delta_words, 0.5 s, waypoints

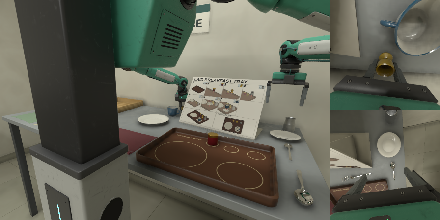R 506 148 716, 0 100 0, 86 0 -50, 110. L 142 306 1185, 17 97 19, -77 1 63, 44. Base. Camera 335, 0 25 97, 100 0 0

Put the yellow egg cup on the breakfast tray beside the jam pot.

R right 0 tipaway 0 L left 5 up 25 near 5 tipleft 1 close 2
